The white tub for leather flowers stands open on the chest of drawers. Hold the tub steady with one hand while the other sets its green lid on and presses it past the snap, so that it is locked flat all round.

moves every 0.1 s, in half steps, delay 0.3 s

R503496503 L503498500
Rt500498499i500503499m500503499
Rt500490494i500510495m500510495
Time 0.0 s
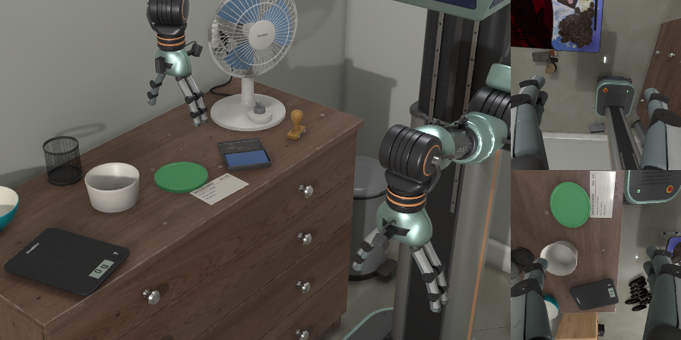C531 R459710669500600500577500436126t500425646i512574647m488574647e479608733 L559710518500600500423500564126t500575645i512426647m488426647e609669577

Rt500481487i500520488m500520488
Rt500477482i500524484m500524484
Rt500482485i500520486m500520486
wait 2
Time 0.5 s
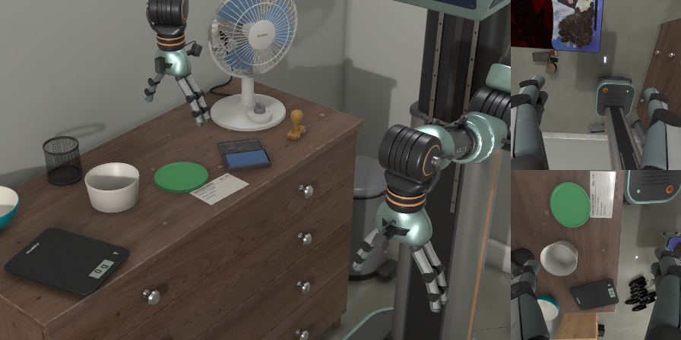C531 R458710670500600500577500436126t500412638i512586640m488586640e479608733 L559710518500600500423500564126t500575645i512426647m488426647e609669577

hold
Rt500500501i500499500m500499500 L503500503
R497500503t500509508i500490506m500490506 L502502504502502501500
R491508505499500502500t500512510i500487508m500487508 L501506506503506503500
R479518506t500506505i500499500m500499500 L498510509503508503500
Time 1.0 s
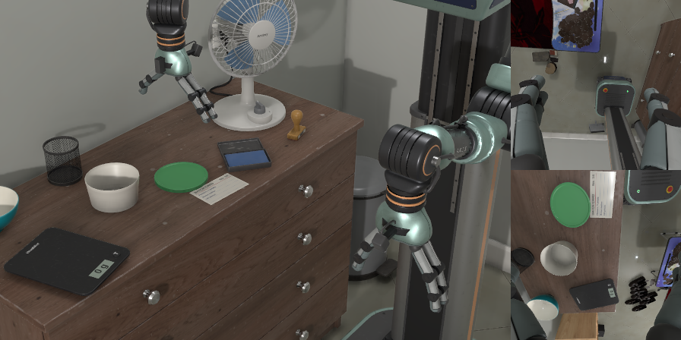C531 R458710670500600500577500436126t500399626i512602629m488602629e479608733 L559710518500600500423500564126t500575645i512426647m488426647e609669577

R466528506t500505503i500495503m500495503 L497514513505512504500
R454542506497500503500t500502502i500498502m500498502 L493520521506518505500
R441554508t500503503i500495503m500495503 L492526525508522506500
R431564511497500503500t500501501i500498501m500498501 L489532529510524510500
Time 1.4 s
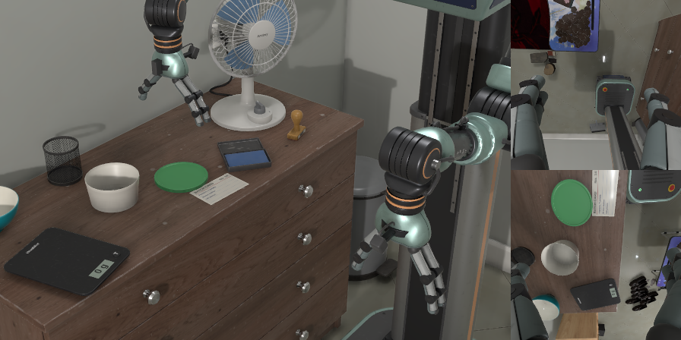C531 R456712670500600500577500436126t500408634i512592635m488592635e484619736 L558711519499600502425498566126t500575645i512426647m488426647e609669578

R424570510496500505500t500512507i500489506m500489506 L488536534511528512500
R421570510t500501501i500499500m500499500 L488538539513530513500
R424566510498500506500t500506503i500496502m500496502 L487538541511530515500
R431560511t500495497i500503498m500503498 L488536542511528515500
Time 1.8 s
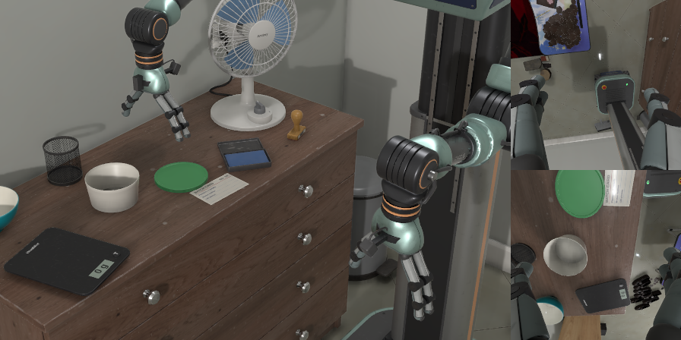C531 R444723671499600498577499436126t500410636i512589637m488589637e493643731 L556717524495600507436491576126t500575645i512426647m488426647e610671580

R441552511498502506500 L489532538511526515500
R451540509t500496498 L492528535510524513500
R462530508 L494522532507520514500
R475520505i500501500m500501500 L495518527505514509500
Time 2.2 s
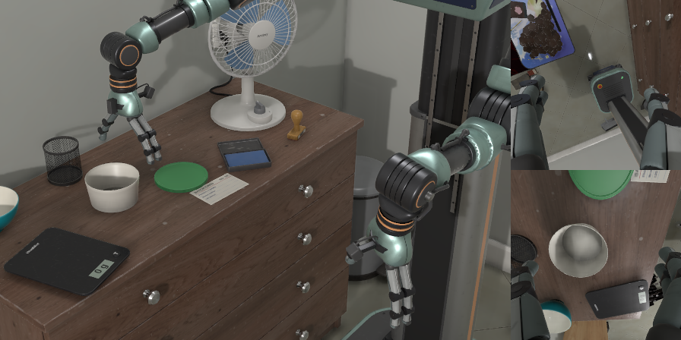C531 R428738673498600496577499437126t500415639i512585639m488585639e494656716 L552725532488598517455479587126t500575645i512426647m488426647e611672583

R486512504500500503500 L496512520504510508500
L499508514503508505500
R499498502 L501504508502506504500
L502500504
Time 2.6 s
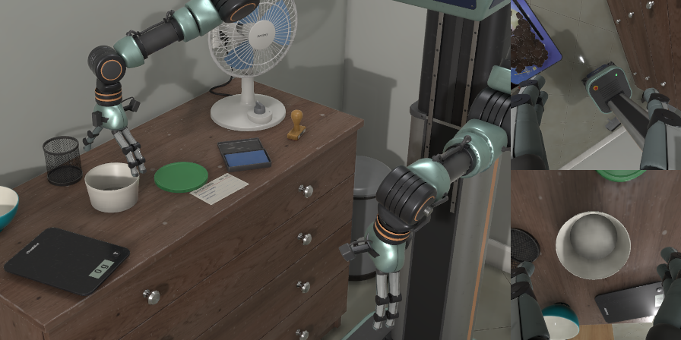C531 R419746674497600495577499436126t500411637i512587638m488587638e491658704 L550730539483595525470471591126t500575645i512426647m488426647e612674585

L503500503
hold
hold
hold
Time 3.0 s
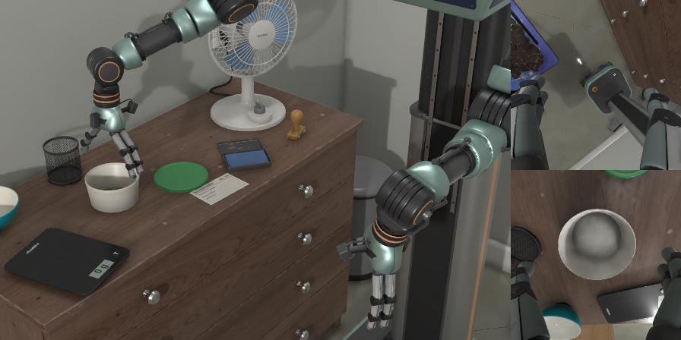C531 R418747674496600495577500436126t500411637i512588638m488588638e490658703 L549732541481594527475469592126t500575645i512426647m488426647e612674586

hold
R504494501
L506496499
R504494501
R504496501
hold
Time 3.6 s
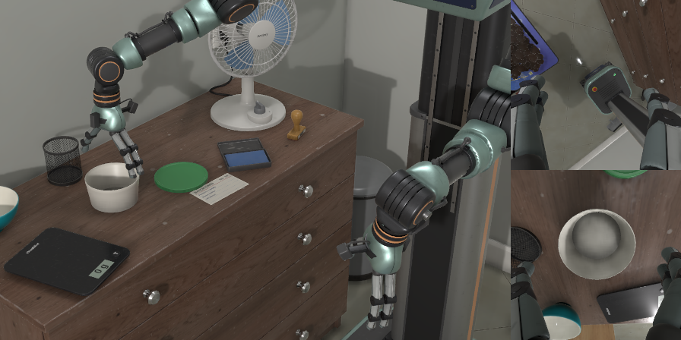C531 R418746674496600495577500436126t500411637i512588638m488588638e490658703 L549732541481594527475469592126t500575645i512426647m488426647e612674586

hold
R503504500
R504514498
R504526498
R503536500t500505503i500496503m500496503
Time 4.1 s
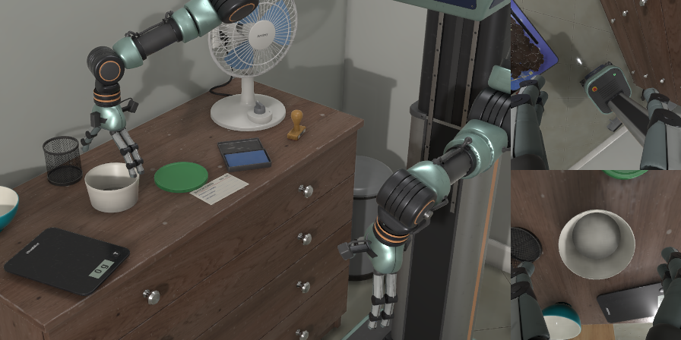C531 R418746674496600495577500436126t500411637i512588638m488588638e490658704 L550732541481594527475469592126t500575645i512426647m488426647e613674586

R503538500t500513508i500488508m500488508
R503534500
R503522500t500511505i500488506m500488506
R503512500t500509502i500487503m500487503
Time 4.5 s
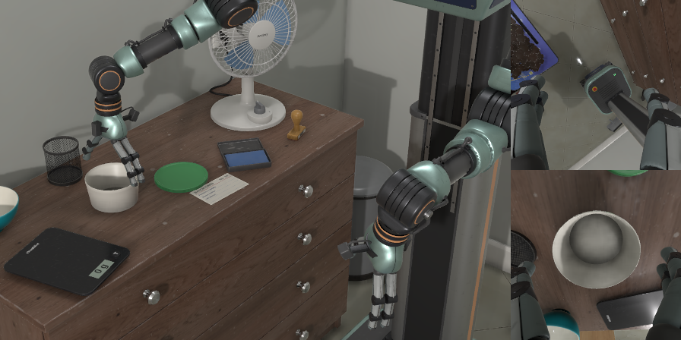C531 R419753674496600494577500436126t500413638i512586639m488586639e490658699 L550732541481594527475469592126t500575645i512426647m488426647e613674586

Rt500507501i500488501m500488501
R504500501t500503501i500487501m500487501
Rt500502500i500495500m500495500
Rt500495499i500499500m500499500
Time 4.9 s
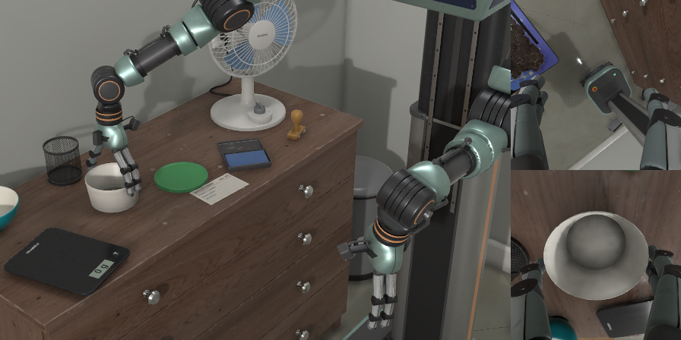C531 R419758674496600494577500436125t500428645i512570646m488570646e488658693 L550732541481594527475469592126t500575645i512426647m488426647e613674586

Rt500505502i500499501m500498501
Rt500510504i500495502m500495502
R503494500t500514505i500492502m500493502 L502498501502500501500t500499500i500501500m500501500
R504488501t500511504i500491502m500492502 L502500504502502501500
R503480503t500511503i500489502m500490502 L502504507502504504500
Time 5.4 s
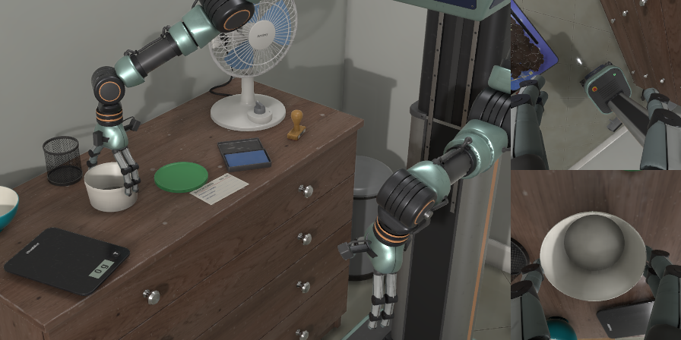C531 R419758674496600495577500436122t500426645i512564646m488565646e488658692 L550732541481594527475469592126t500575645i512426647m488426647e613674586

R503464503 L500508516502508507500
R507448498 L498514522504512508500
R530442486 L493518530505516512500
R550448474 L493520536507518516500
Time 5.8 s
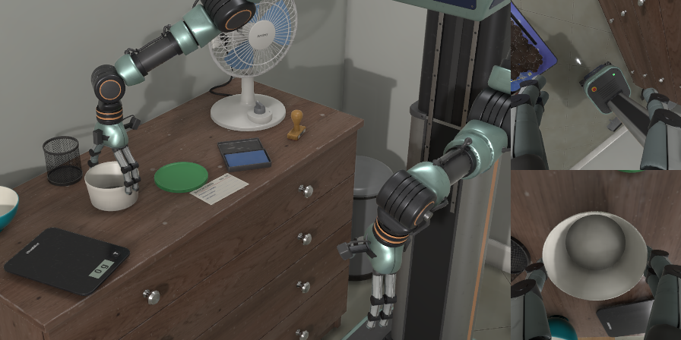C531 R419756674496600495577500436118t500429646i512564647m488565647e489659695 L549732542480594528477468592126t500574646i512427647m488427647e613674586

R577462460 L494526545507522519500
R590476450 L492528548508524522500
R600490445497498497500 L489530554509524523500
R600496445492498494500 L491528555510524526500
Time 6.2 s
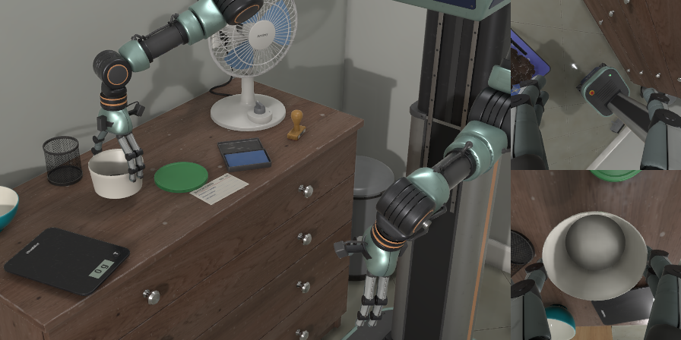C531 R424746671496600495577500436118t500430646i512564647m488565647e494659707 L547736548476591534490463592126t500574645i512427647m488427647e614675589

R600500445489500488500 L490528559508522528500
R599500447486500483500 L490526559507520529500
R600500448484500479500 L493526562506520531500
R603500448482500478500 L493524562506520534500
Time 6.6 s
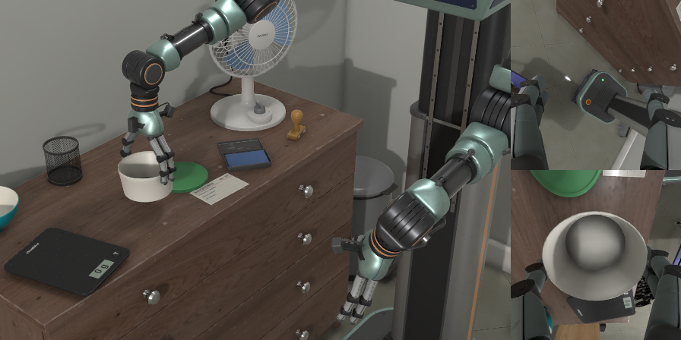C531 R444743661497600493577498437118t500430646i512564647m488565647e503663716 L545742559468584544512458590126t500574645i512427647m488427647e615676592

R601500446481500479500 L493522562506516534500
R599500447481500479500 L494522560504514532500
R599502447481500479500 L497522563503512534500
R599502447483500480500 L496520564502510535500
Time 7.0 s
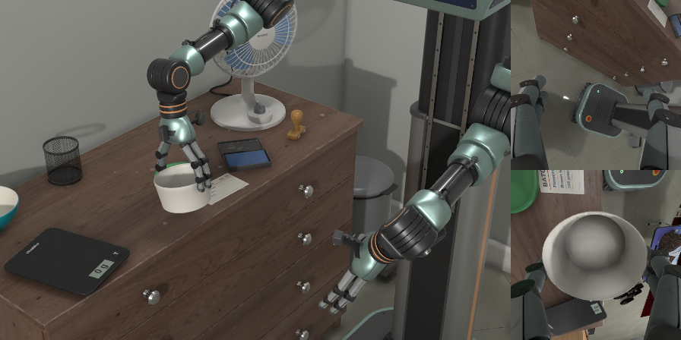C531 R465744650511598482575481437118t500430646i512564647m488565647e511666717 L542747572458574553535459584126t500574645i512427647m488427647e617678597

R600502445483498480500 L496520564499508536500
R600504445484498479500 L499518561498506534500
R596504444484500479500 L501516552497504532500
R595506438481500479500 L502516548497502529500
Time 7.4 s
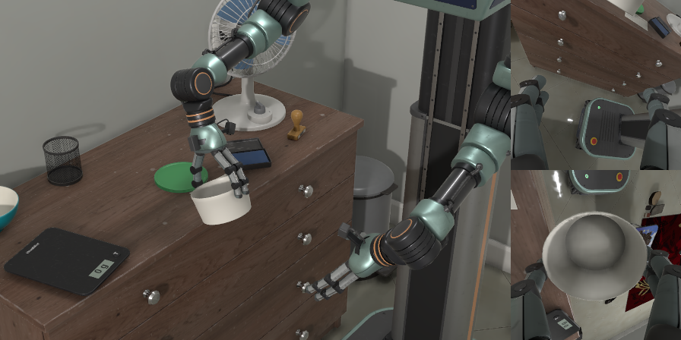C531 R485744639524592470571462441118t500430646i512564647m488565647e521671716 L540752585447561559551468580126t500574645i512427647m488427647e619679602

R591508437483500480500 L502512538496500523500
R589510436483500480500 L503510531497498516500
R579510439484500482500 L502506520497498510500
R569510445487500484500 L504504514499500507500
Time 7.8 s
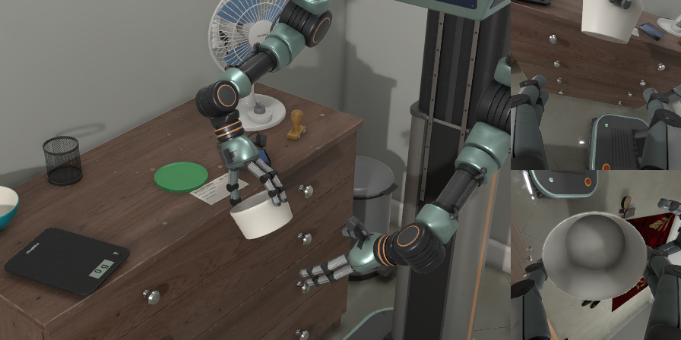C531 R506745627538583460565445447118t500430646i512564647m488565647e533676710 L539755596436549559559483579126t500574645i512427647m488427647e621679607

R555508455489500488500 L502502507499500504500
R544506466490500490500 L500500503
R529504477494500492500
R519502487495500496500
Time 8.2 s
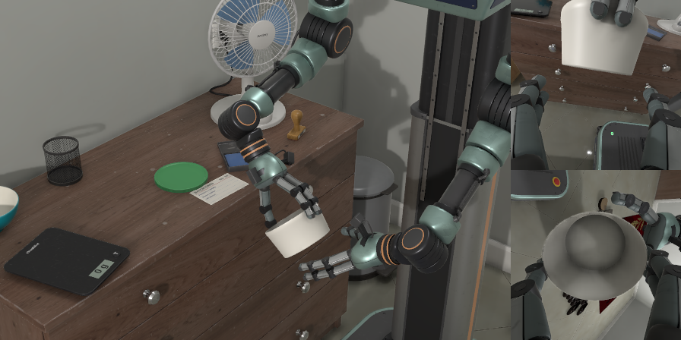C531 R523748614548573451556431454118t500430646i512564647m488565647e543679700 L539757601431544558560490579126t500574645i512427647m488427647e622680609

R511500493
hold
Rt500509503m500489502
hold
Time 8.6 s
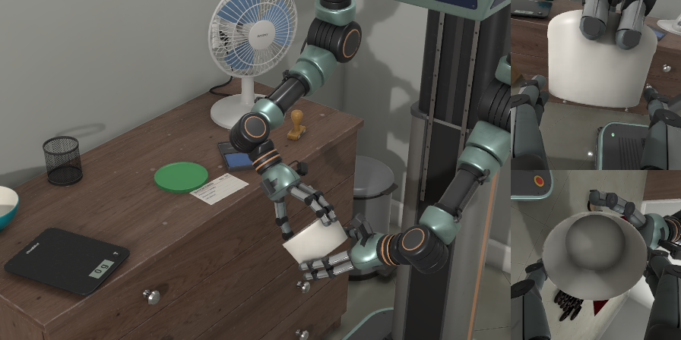C531 R530749608552567448552426457118t500430646i512564647m488565647e547680696 L539757602431544557560490579126t500574645i512427647m488427647e622680610

hold
hold
hold
R499500502
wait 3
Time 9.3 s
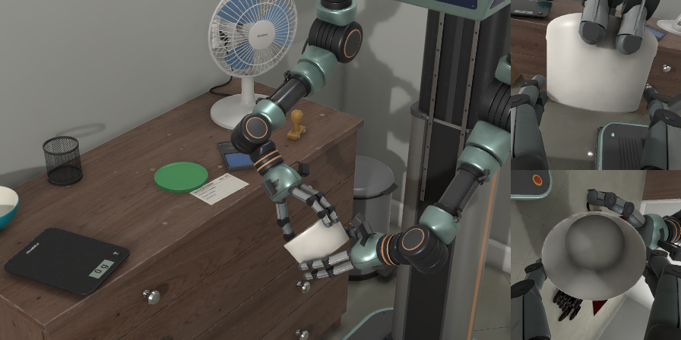C531 R531749608552567448552426457118t500428646i512563647m488564647e547680695 L539757602431544558560490579126t500574645i512427647m488427647e622680610

L502500501498500499500t500493500i500507500m500507500
L502500501497500497500t500488500i500512500m500512500
L502500501t500489500i500511500m500511500
Lt500491500i500511500m500511500
R502498501 Lt500493500i500498500m500511500
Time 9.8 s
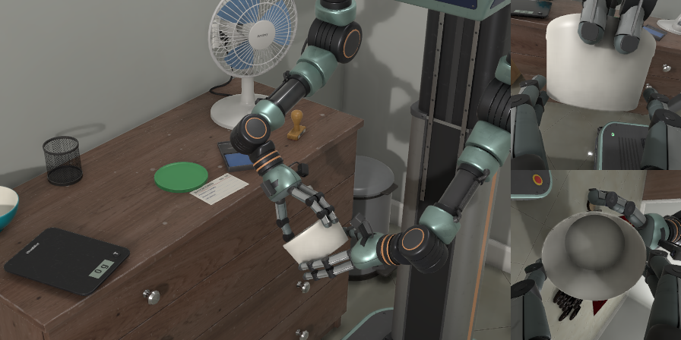C531 R530749608552567447552426457118t500428646i512563647m488564647e547680695 L539758602431544557560490579126t500573646i512429647m488429647e622680610

Lt500505500m500511500
Lt500507500m500511500
Lm500511500
Lm500511500
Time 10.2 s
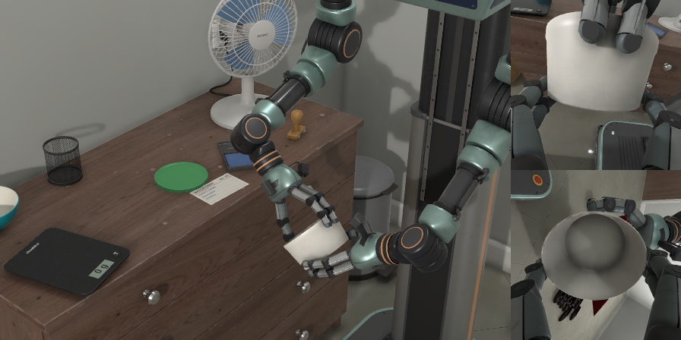C531 R530749608552567448552426458118t500428646i512563647m488564647e547680695 L539758602431545557560490580104t500562646i512437646m488444647e622680610

Lm500511500
Lm500512500
Lm500512500
Lt500498500m500508500
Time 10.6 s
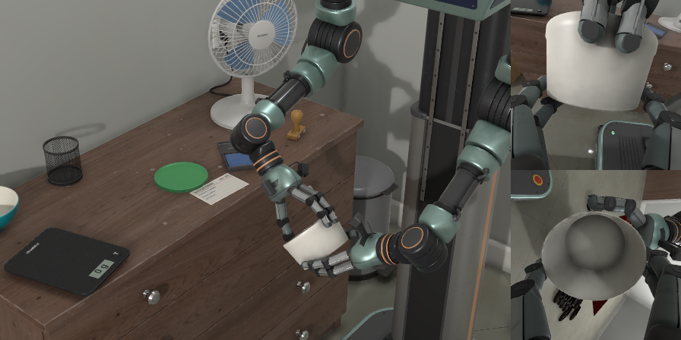C531 R530749608552567448552426457118t500428646i512563647m488564647e547680695 L539758602431545557560491580106t500568646i512434647m488457647e622680610

Lt500483502i500509502m500505499
Lt500472501i500519502m500511497
Lt500466499i500525502m500517495
L500498500t500472499i500526502
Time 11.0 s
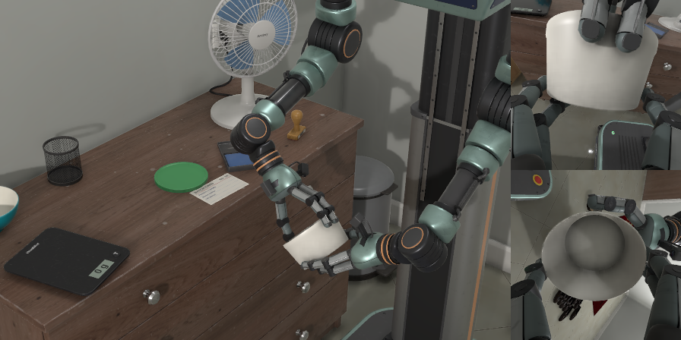C531 R530749608552567448552426457118t500428646i512563647m488564647e547680695 L539758601431545557560491580100t500568646i512434647m488468647e623680610

Lt500472498i500533501m500511498
Rt500508502i500493501m500493501 Li500535501m500504500
Rt500503501i500498501m500498501 Li500535500m500502500
R506500502t500499500i500501500m500501500 Lt500473498m500501500
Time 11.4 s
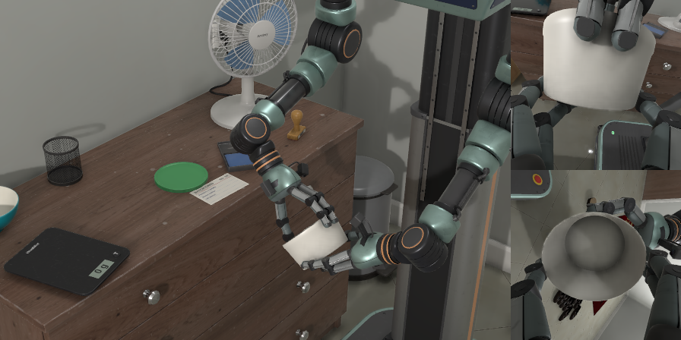C531 R530749608552567447552426457118t500428646i512563647m488564647e547680695 L539758602431545557560491579080t500555646i512435646m488481643e623680610

Rt500498500i500502500m500502500
Rt500497500i500503500m500503500
Rt500497499i500504500m500504500
Rt500489494i500515496m500515496
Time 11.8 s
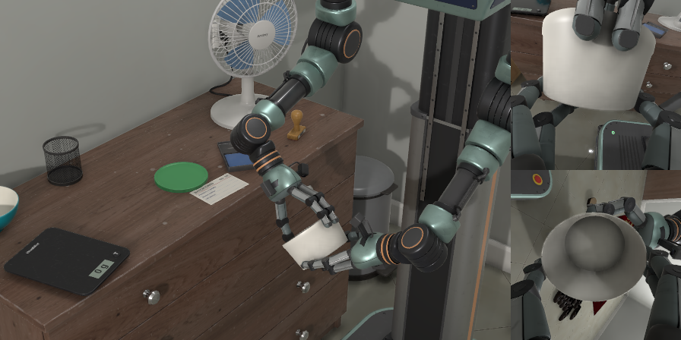C531 R530749608552567447552426457122t500426645i512565647m488566647e547680695 L539758602432545557560491579079t500555646i512434646m488483643e623680610

Rt500484490i500519492m500523490 Li500537501
Rt500489493m500517491
Rt500495497m500507495
Rt500501500
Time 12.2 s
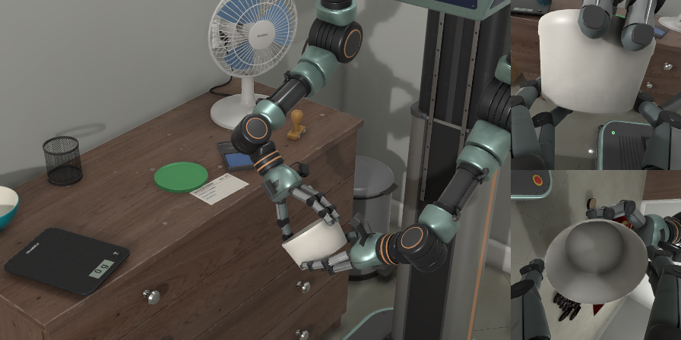C531 R531749608552567448552426457126t500419642i512575645m488576645e547680695 L539758601431545557560491580078t500553646i512433645m488482644e622680610

hold
Rt500501500
R499496502
R495492506
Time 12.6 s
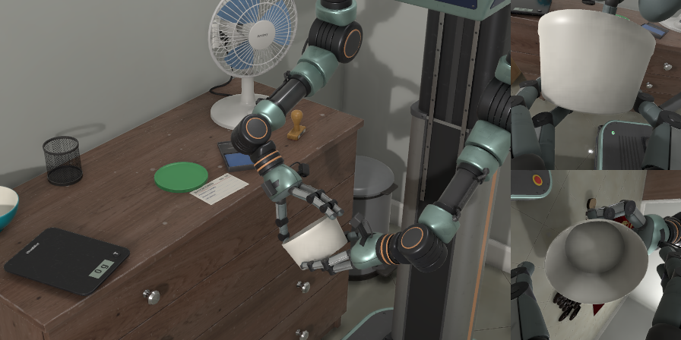C531 R531749608552567448552426457126t500411637i512586639m488587638e547680695 L539758601431545557560491580078t500553646i512433645m488482644e622680610

R487482513
R478472523
R464468538
R453474554503502500500
R443482569509508502500
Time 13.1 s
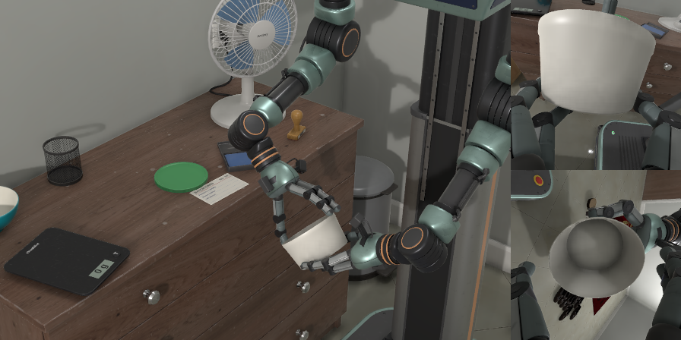C531 R528747610552567448552426457126t500412637i512587639m488587638e546680697 L539758601431545557560491580078t500553646i512433645m488482644e622680610

R437490580515516504500
R436496584521522507500
R438502584524524509500
R440506582525526510500
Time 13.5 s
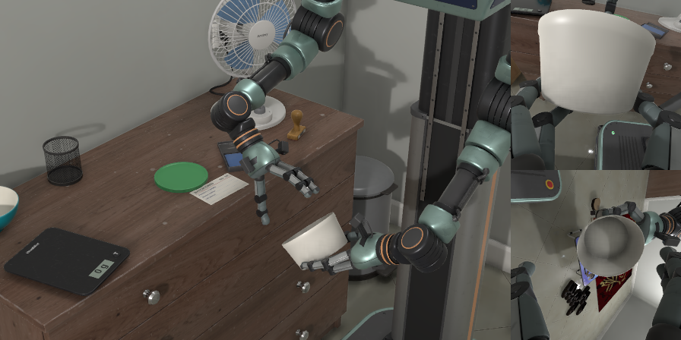C531 R517742621549570449551429452126t500412637i512587639m488587638e538677707 L539758601431545557560491580078t500553646i512433645m488482644e622680610

R438508584528526510500
R440510582528526510500
R440510582528526510500
R440510582525526510500
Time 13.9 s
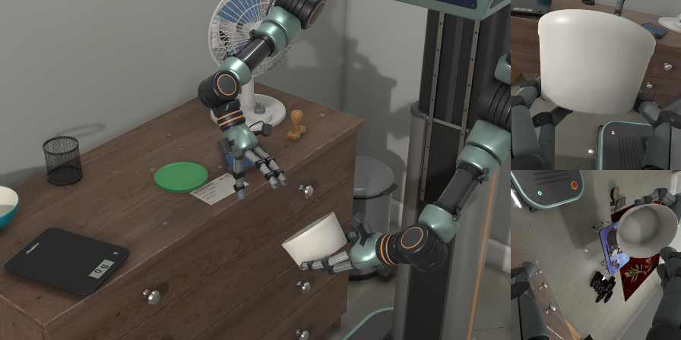C531 R503744639536581454545442432126t500412637i512587639m488587638e529669723 L539758602431545557560491580078t500553646i512433645m488482644e622680610

R437508586527526512500
R438510584528526510500 Lt500476498i500538501m500501500
R438510584528526510500
R437510583528528510500
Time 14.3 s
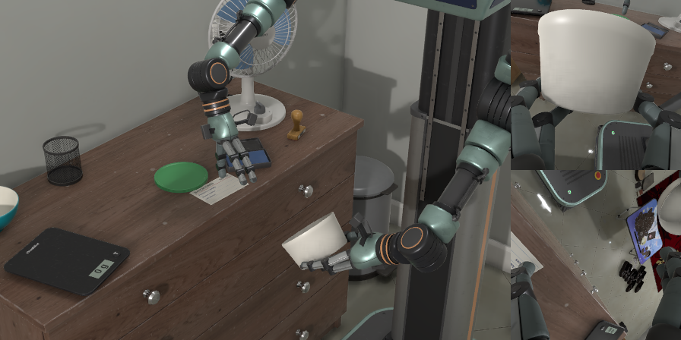C531 R489746656522591465534460415126t500412637i512587639m488587638e521660733 L539758601431545557560491580078t500553646i512433645m488482644e622680610

R438510581528526510500
R440514582528526510500
R441518581525524510500
R445522576521520509500
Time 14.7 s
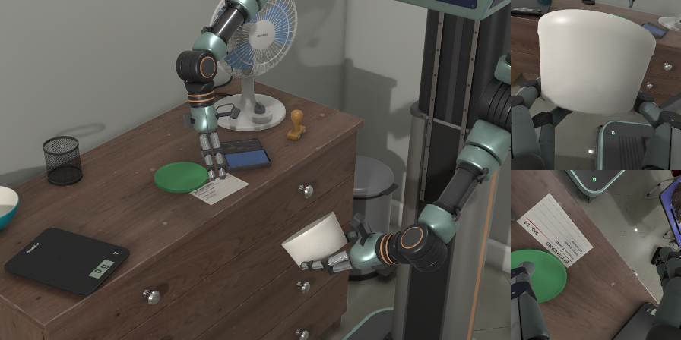C531 R477748672511597479521477405126t500412637i512587639m488587638e513652738 L539758602431545557560491580078t500553645i512433645m488482644e622680610

R452526564515514507500
R461532551510510503500
R473534535
R485530521
